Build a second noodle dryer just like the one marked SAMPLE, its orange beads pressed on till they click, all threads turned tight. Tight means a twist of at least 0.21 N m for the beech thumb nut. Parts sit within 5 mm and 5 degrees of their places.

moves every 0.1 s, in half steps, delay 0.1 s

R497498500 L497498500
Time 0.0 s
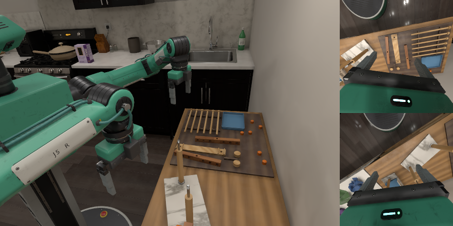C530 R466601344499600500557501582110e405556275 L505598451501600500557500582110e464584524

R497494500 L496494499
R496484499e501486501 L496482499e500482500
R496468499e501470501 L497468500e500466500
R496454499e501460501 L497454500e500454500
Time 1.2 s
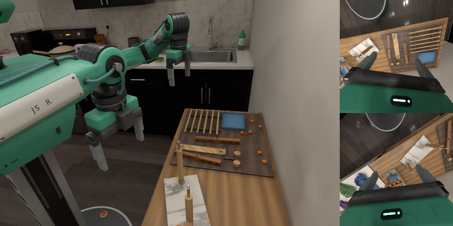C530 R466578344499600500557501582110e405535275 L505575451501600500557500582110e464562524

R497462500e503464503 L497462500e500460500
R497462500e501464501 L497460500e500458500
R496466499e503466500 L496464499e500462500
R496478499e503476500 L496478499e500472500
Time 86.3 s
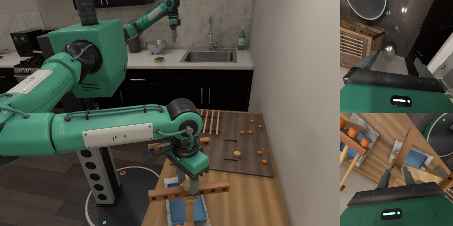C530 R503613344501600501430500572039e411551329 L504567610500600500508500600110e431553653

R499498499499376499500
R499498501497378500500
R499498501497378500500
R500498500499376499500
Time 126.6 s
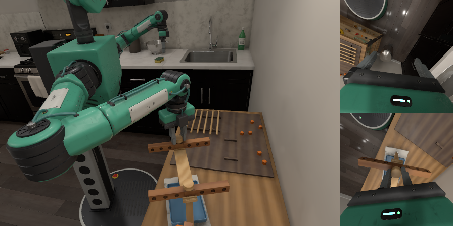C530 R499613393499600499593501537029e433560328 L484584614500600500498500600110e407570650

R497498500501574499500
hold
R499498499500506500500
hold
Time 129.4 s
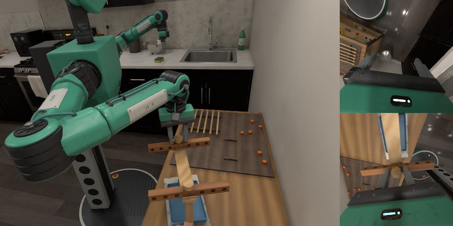C530 R498613393500600501407500462039e432561328 L484584614500600500498500600110e407570650

R499498499499376499500
R499500499499376499500
R497500500499378499500e503492503
R497498500500378500500
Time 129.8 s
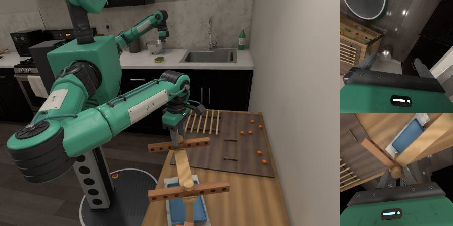C530 R499613393499600501472500404039e433561328 L484584614500600500498500600110e407570650

R499496499500378500500
R497500497500386500461
R499500499499426499500
R497498500499472499500
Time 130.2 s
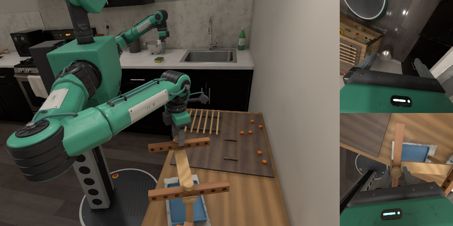C530 R498613393499600501542501409029e433561328 L484584614500600500498500600110e407570650

R499498499
R499498499500508500500
R499498499500550500500
R499498499500596500500
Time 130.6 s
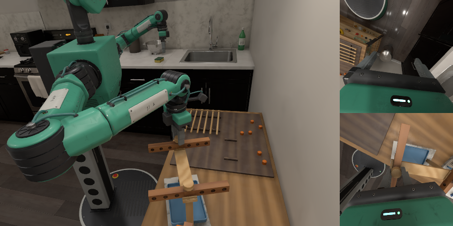C530 R498613393499600500534500406028e433561328 L484584614500600500498500600110e407570650

R499498499500618500500
R499498499501622499500e499492501
R499498499501624499500
R499498499501624499500
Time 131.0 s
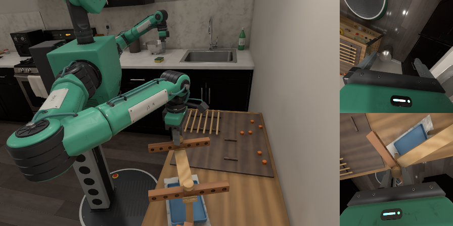C530 R498613393500600500459500409028e433561328 L484584614500600500498500600110e407570650

R499498499503622500500
R499498499503622500500
R499498499501624499500
R499498499501624499500e501498501
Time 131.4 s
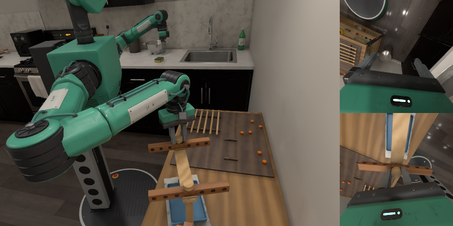C530 R499613393500600501401500485028e433561328 L484584614500600500498500600110e407570650

R499498499501624499500
R499498499501622499500
R499498499500622500500
R499498499500622500500e501494501
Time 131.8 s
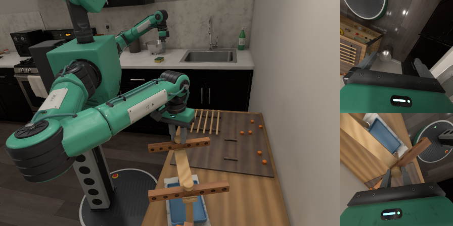C530 R499613393500600500420500559028e433561328 L484584614500600500498500600110e407570650

R499498499501624499500
R499498499501624499500
R499498499501622499500
R499498499503622500500
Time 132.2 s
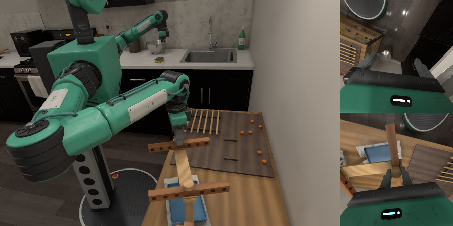C530 R499613393500600499508501600028e433561328 L484584614500600500498500600110e407570650

R499498499503622500500e501492501
R499498499503624500500
R499498499501624499500
R499500499501624499500
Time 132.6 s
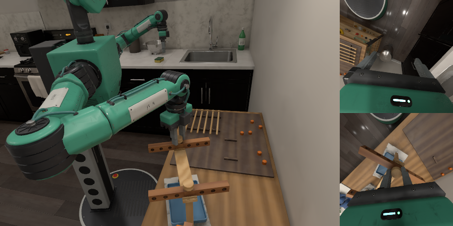C530 R499613393500600499576501565028e433560328 L484584615500600500498500600110e407570650

R499500499501624499500
R499500499501616499500
R499498499501572499500
R499498499501528499500
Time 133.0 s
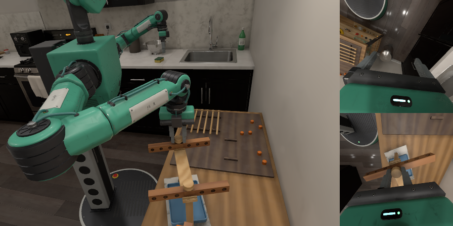C530 R499613393499600499599501485028e433561328 L484584614500600500498500600110e407570650

hold
hold
R499498499500500500510
hold
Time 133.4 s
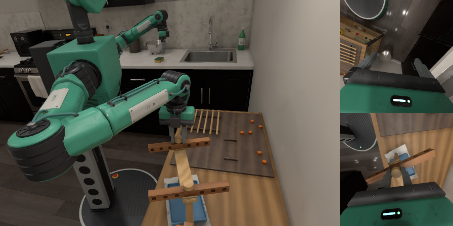C530 R499613393499600500598501482030e433561328 L484584614500600500498500600110e407570650

hold
hold
R497500500501490499500
R497500500499450499500e500494500
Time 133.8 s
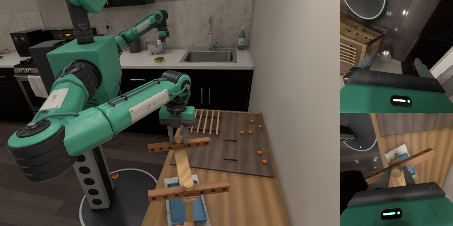C530 R499613393499600500599501485038e433561328 L484584614500600500498500600110e407570650

R497498500499406499500
R499498499500382500500
R499500499499376501500
R499500499500376500500
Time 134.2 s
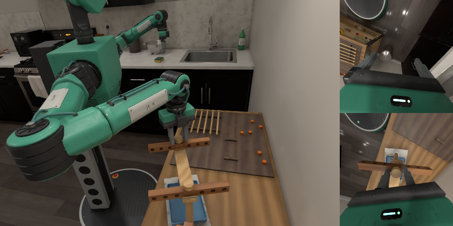C530 R499613393500600500588500548038e433560328 L484584614500600500498500600110e407570650

R497498500500376500500e500498500
R497498500500376500500
R497498500499378499500
R497500500499378499500
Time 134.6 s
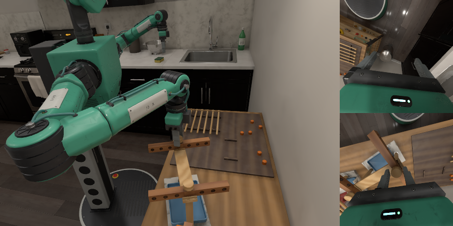C530 R499613393500600500506500600038e433561328 L484584614500600500498500600110e407570650

R499498499499378499500e500492503
R499498499499378501500
R499498499500378500500
R497500500500376500500
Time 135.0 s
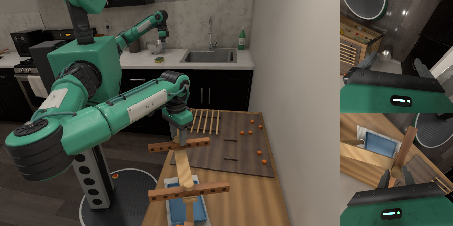C530 R499613393500600501426500567038e432560328 L484584614500600500498500600110e407570650

R497500500499378499500
R497498500499378499500
R497498500499376499500
R499498499499376499500e500492500
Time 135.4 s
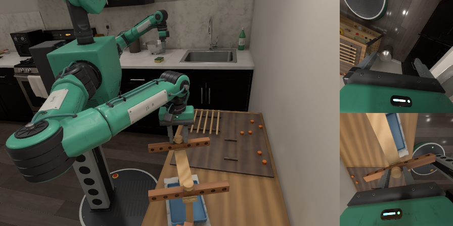C530 R499613393500600501401500484038e432561328 L484584614500600500498500600110e407570650

R499498499500376500500
R499498499500378500500
R496500499499378499500
R499498499499376499500
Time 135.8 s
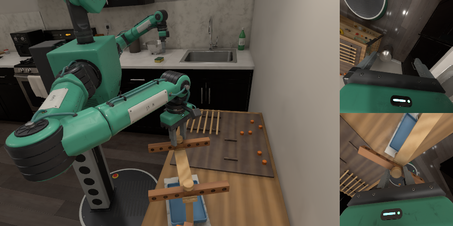C530 R499613393499600501441500419038e433560328 L484584614500600500498500600110e407570650

R499500499500376500500
R497500500500378500500
R497498500499386499462e501492501
R499498499499426499500
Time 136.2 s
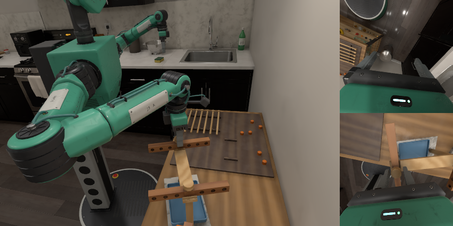C530 R498614393499600500526501404038e433561328 L484584614500600500498500600110e407570650

R499498499500472500500
hold
R499500499500508500500
R499500499500546500500
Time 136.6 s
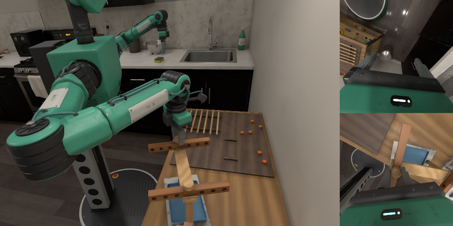C530 R499613393499600500545500411029e433560328 L484584615500600500498500600110e407570650

R499500499500588500500
R499500499500610500500
R499500499501616499500
R497500500501616499500
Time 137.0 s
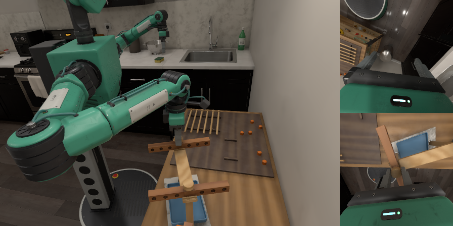C530 R499613393499600500486500401029e433561328 L484584614500600500498500600110e407570650

R497500500501614499500
R497500500503614500500e499492501
R497500500503614500500
R497500500503616500500
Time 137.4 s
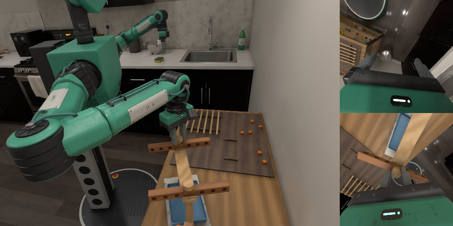C530 R499613393500600501412500453029e433560328 L484584614500600500498500600110e407570650

R499500499501614499500
R499500499500614500500
R499500499500614500500
R499500499501616499500
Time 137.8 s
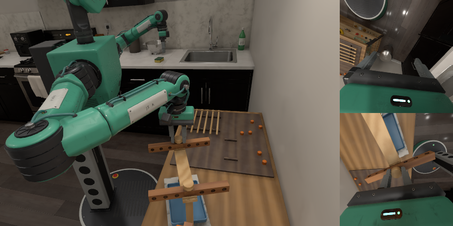C530 R499613393500600500403500524029e432561328 L484584614500600500498500600110e407570650

R499500499501616499500e503498503
R499500499501616499500
R499498499501616501500
R499498499501614501500
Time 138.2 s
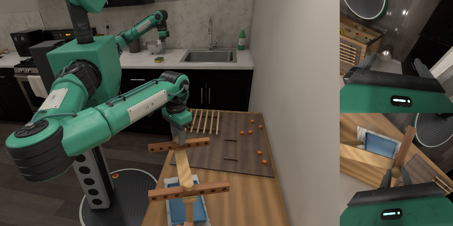C530 R499613393501600500453501588029e432561328 L484584614500600500498500600110e407570650

R499498499501614499500e503496503
R499500499501614499500
R499500499501616499500
R499498499503616500500
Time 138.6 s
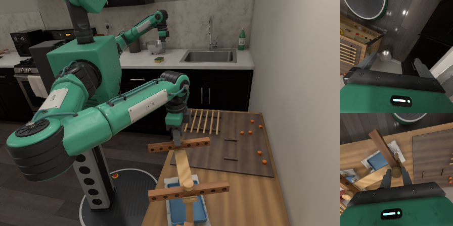C530 R499614393500600499533501594029e433560328 L484584615500600500498500600110e407570650

R499498499503612500500e503496503
R499498499500598500500
R497498500500584500500
R497500500500574500500
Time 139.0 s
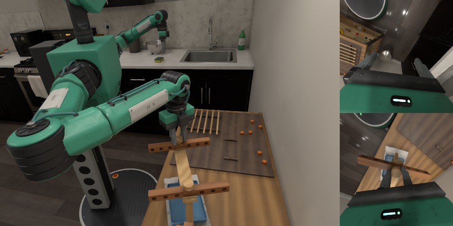C530 R499613393499600499592501540029e433560328 L484584614500600500498500600110e407570650

R497500500501574499500
R497500500501574499500
R499500499500570500500
R499498499500544500500
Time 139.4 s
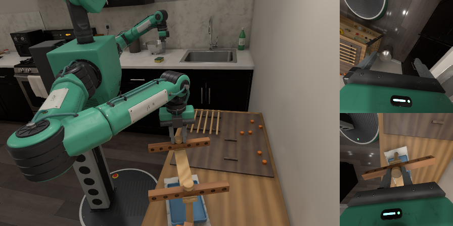C530 R499614393499600499599501490030e433561328 L484584614500600500498500600110e407570650

Re501494501
hold
R499498499500502500500
hold
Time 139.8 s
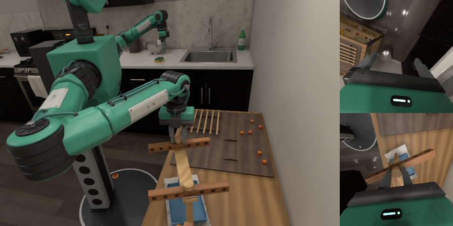C530 R498614393499600500598501483029e433560328 L484584614500600500498500600110e407570650

R497498500500500500511
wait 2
R499500499
R499498499
R499488499
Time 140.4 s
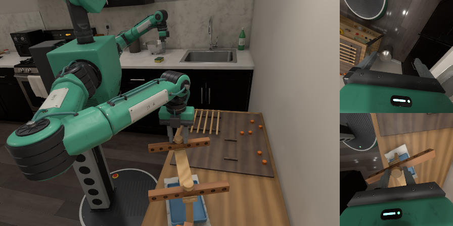C530 R499614393499600500599501483040e433560328 L484584614500600500498500600110e407570650

R497476500
R497462500
R497452500
R497444500
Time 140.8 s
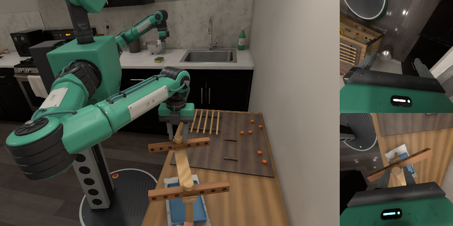C530 R499609393499600500599501483040e433559328 L484584614500600500498500600110e407570650

R499444499
R499454499
R499466499
R499480499
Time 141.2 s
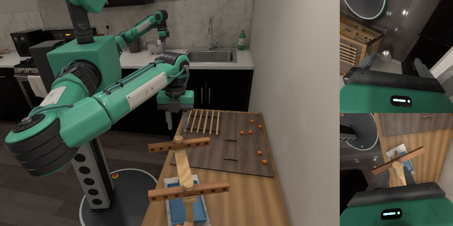C530 R499598393499600500599501483040e434557329 L484584614500600500498500600110e407570650

R497492500
hold
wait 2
L500500500
L504502498500502497500
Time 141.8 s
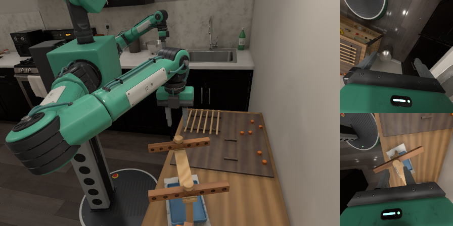C530 R499596393499600499599501483040e435557329 L484584614500600500498500600110e407570650

L511504497498502493500
L520506496497504489500
L529506494496504486500
L536508492496506483500e506506500
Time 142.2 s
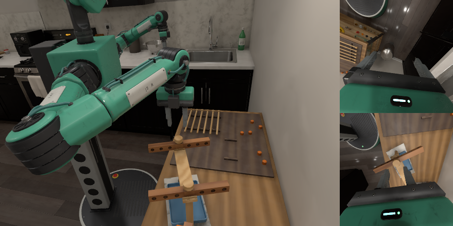C530 R499596393499600499599501483040e435557329 L487586614506600499501501600110e407570650

Re500496500 L543510490497508479500
L552510490497510473500
L557508490497512470500e504508498
L564506488497514468500e510516498
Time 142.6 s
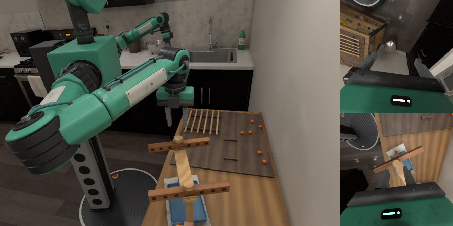C530 R499596393499600499599501483040e434556329 L498588612521598496507503600110e408572650

L571504486499516465500e513516498
L578500484501518460500e513514498
L581494481502520459500e515512498
L582488477504522456500e515518498
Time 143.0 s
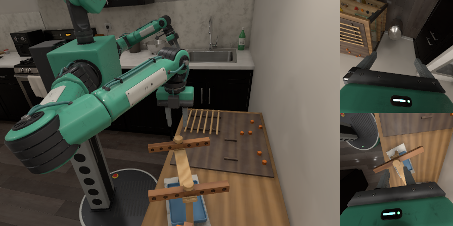C530 R499596393499600499599501483040e434556329 L513589609545589491520500598110e410575650

L585480474506524452500e515516498
L585474468508526449500e515516498
L583468464511526446500e522516496
L581458457515528444500e524514497
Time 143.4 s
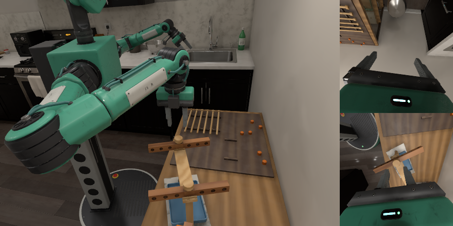C530 R499596393499600499599501483040e434556329 L531585604570570485534486593110e414577649

L575454449516530442500e528514496
L567454442519532439500e529514494
L558466434523530441500e528518496
L551472425530530436500e536518492
